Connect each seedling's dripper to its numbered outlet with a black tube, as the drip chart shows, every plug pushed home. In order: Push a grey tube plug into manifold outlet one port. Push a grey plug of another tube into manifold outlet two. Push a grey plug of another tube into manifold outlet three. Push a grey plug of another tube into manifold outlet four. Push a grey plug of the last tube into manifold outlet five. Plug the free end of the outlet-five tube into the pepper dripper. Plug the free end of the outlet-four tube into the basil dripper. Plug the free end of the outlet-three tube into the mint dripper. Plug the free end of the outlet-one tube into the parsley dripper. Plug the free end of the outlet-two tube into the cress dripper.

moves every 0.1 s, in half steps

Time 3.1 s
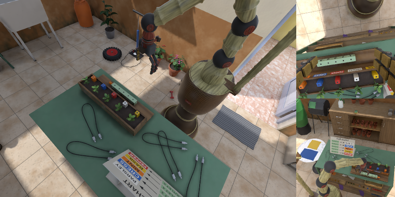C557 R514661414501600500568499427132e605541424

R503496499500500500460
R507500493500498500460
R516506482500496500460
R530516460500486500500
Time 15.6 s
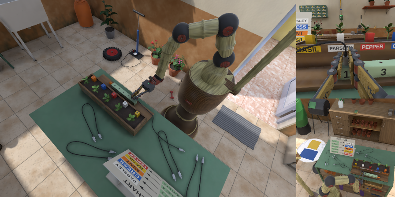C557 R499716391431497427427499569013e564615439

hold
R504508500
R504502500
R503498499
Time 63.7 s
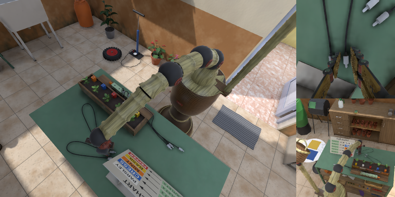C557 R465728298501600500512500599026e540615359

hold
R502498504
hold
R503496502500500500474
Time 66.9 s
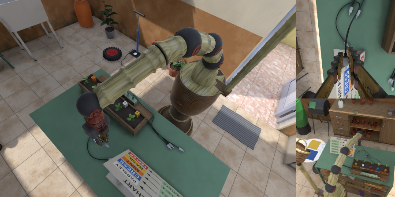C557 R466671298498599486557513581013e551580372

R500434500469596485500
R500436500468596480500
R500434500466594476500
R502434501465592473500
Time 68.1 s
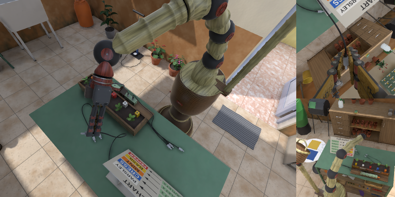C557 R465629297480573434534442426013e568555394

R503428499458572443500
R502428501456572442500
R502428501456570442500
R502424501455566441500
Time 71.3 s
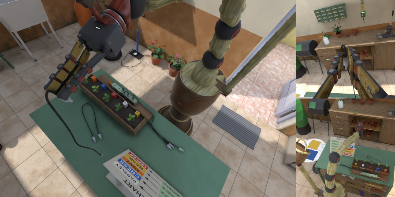C557 R464567296454530416416517552013e588540406

R507496504
R515496507
R527496510
R539498513500498500500
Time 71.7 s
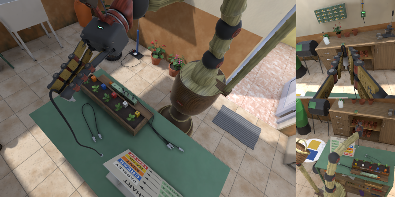C557 R467567297454529416416517552013e590539407

R554498515
R565496520500496500500
R578496523500496500500
R590500526500494500500
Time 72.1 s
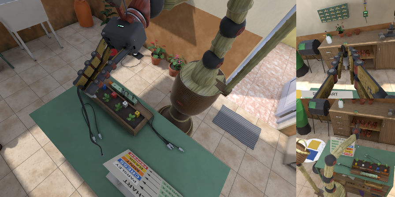C557 R480567301455529415415517550013e601536413

R602502529500492500500
R612504533497492501500
R615510535497490501500
R616516533497488501500
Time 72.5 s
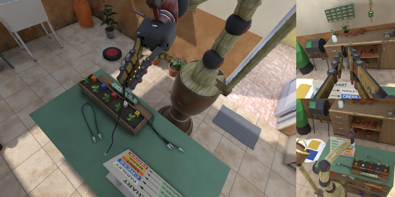C557 R502569307459526413413517546013e618534423

R615526532496488502500
R610538532496488502500
R601552531496488502500
R589568528496486502500
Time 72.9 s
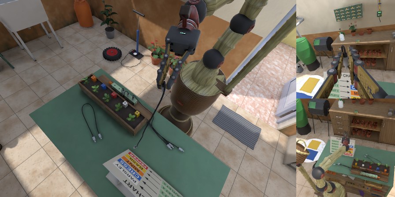C557 R525576313465523409409516539013e633536433

R565590520498488503500
R542606512496490502500
R521616511495492504500
R509620515495496504500
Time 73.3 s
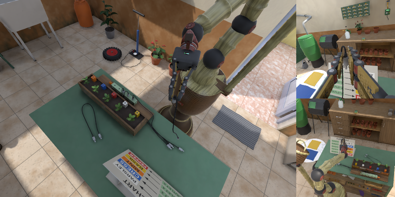C557 R535597316470519406407515532013e633539433

R507616526495498504500
R513612536495500504500e457512471
R517608548497502505500
R519604557498504503500
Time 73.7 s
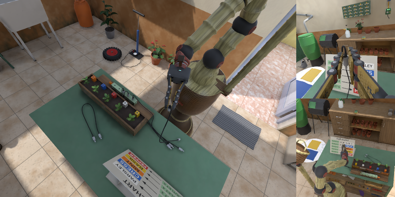C557 R537622323470515406406512532013e625542427

R522598566496506502500
R523592572495510504500
R521588579497512505500
R515584585497514505500
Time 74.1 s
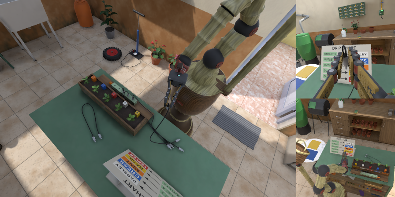C557 R542642337464511407408510537013e619547424

R500580590497518505500
R485576592498522503500
R466570592500524504500
R451564592498526506500
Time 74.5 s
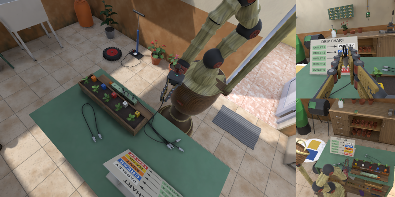C557 R539658356451508413414508550013e608554423

R436556590498526506500
R426548588500524504500
R416542584500522504500
R413538582500520504500
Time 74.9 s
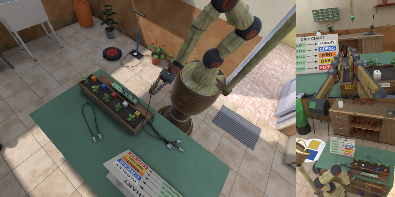C557 R525669373437504422422505563013e592564427

R409536580501518506500
R410536578501518506500
R411538577501516506500
R411540577501514503500
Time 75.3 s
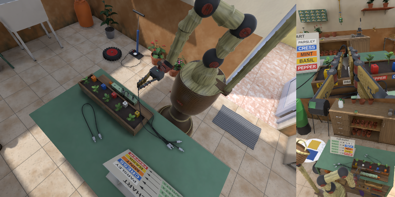C557 R506677389429501430430502571013e578574434

R411542574501512503500
R412544572502510501500
R413550566502510501500
R415552560502508501500
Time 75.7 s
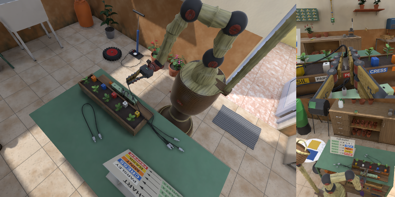C557 R488687404425500434434500575013e566586442

R424558549502508501500
R437558540
R453558529501506498500
R467556522
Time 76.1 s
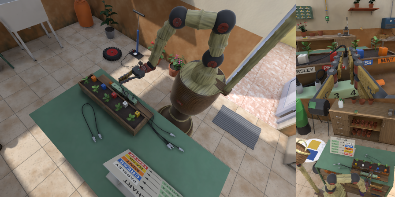C557 R474700413422499437437500578013e555599448

R484548511
R492540505
R497526501
R501516498
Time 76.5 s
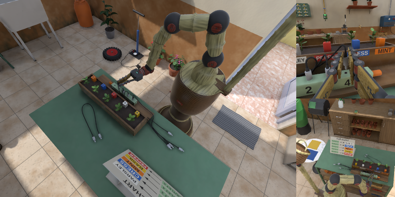C557 R472708414422500438438500578013e551608449

hold
hold
hold
Re508508498
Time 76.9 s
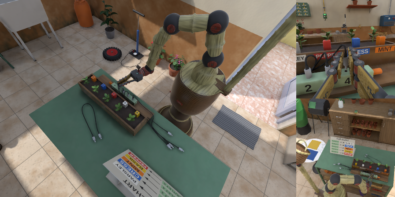C557 R472710414422500438438500578013e551608449

hold
hold
R502496501
hold
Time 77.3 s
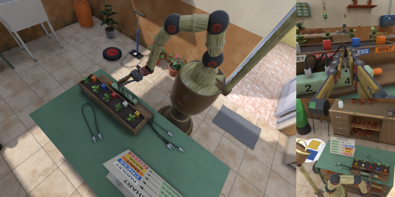C557 R472710414422500438438500578013e551609449

hold
hold
R502500497501500503500
R500502496
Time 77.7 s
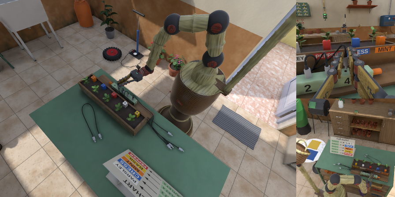C557 R471710414422500438438499578013e551609449

R502506497501500503500
R503506499
R504508500
R503506499
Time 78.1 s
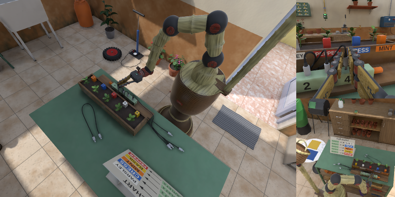C557 R471712414422499438438498578013e550611449

R503506499
hold
hold
hold
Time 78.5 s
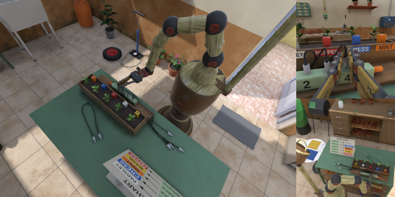C557 R471713414422499438438498578013e550612449

R503510499
R503520499
R503526499
R504526500
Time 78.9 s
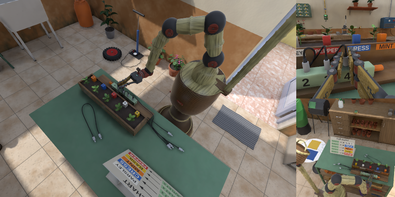C557 R471715414422497437437498578013e549615449

hold
hold
hold
R504506500
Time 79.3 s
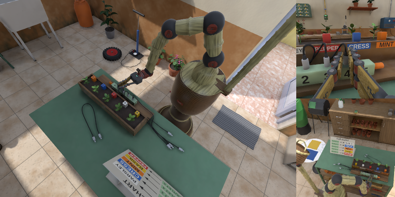C557 R471716414422497437437498578013e548617450

R503500499
R503496499
R503494499
hold
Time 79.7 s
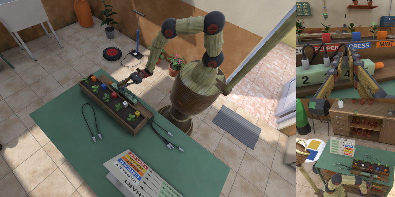C557 R471716414422499438438498578012e549615449

hold
R503494499500500500513
hold
hold
hold
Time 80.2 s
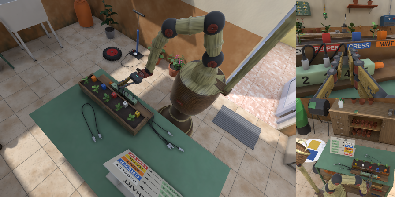C557 R471716413422500438438498578012e549615449

hold
hold
hold
hold
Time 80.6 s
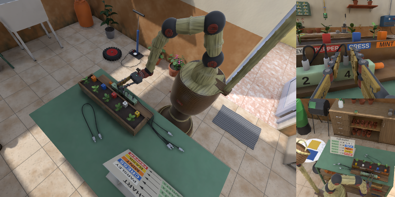C557 R471716413422499438438498578026e549614449

R508496505500502500500
R519494514500504500500
R540486530500508500500
R563474547502514501500
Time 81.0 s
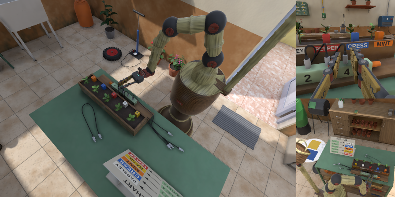C557 R475715417420500440440498580026e551613451

R567448552505516503500
R551410539515512507500
R529382521527506510500
R514370509544500513500
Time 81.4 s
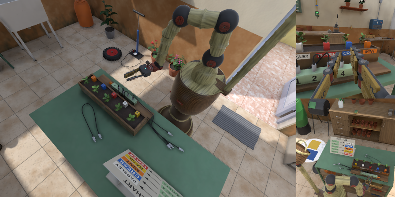C557 R485699425415502448448488584026e564595452

R506368499558494517500
R498366489572490522500
R487376468581482525500
R476392440586472528500
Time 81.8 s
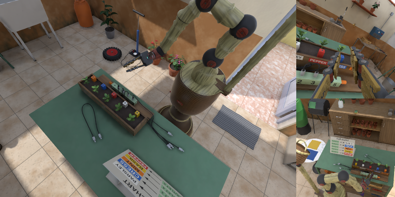C557 R485673422417516447448443564026e585569441

R466420415589464528500
R458450398591456529500
R454474389591450529500
R456492387589444528500
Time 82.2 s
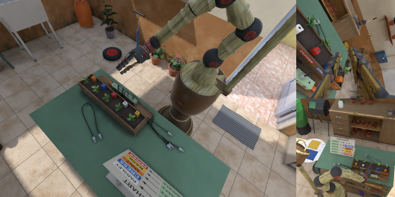C557 R476662402429537441455411499026e595560431

R458502391586440528500
R460506394584436527500
R461506397582432528500
R460504399577428527500
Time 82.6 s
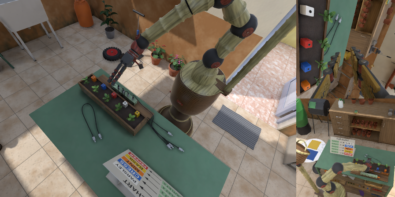C557 R467664380446561442489427433026e587558424

R461506400573424527500
R462506403569420525500
R464504407566416523500
R465504409561414520500
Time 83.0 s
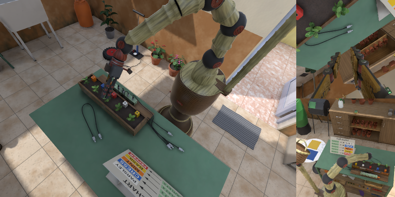C557 R458666359465581452545470416026e572558413

R467504410558412517500
R467506413557410515500
R469506414552408511500
R468506416547408508500
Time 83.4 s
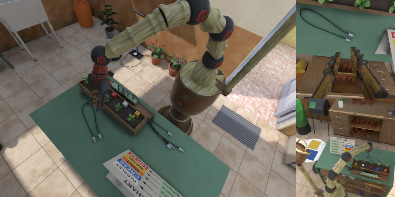C557 R451667340482594471591504458026e555567398

R471520425540410504500
R477546438535412501500
R485574453530416498500
R493598474525426497500
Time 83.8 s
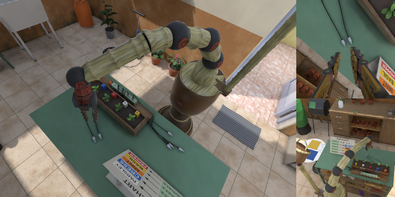C557 R445674328494599488598508515026e540587383

R502618494519440496500
R507628504512460496500
R506626506507480497500
R503616502503492499500
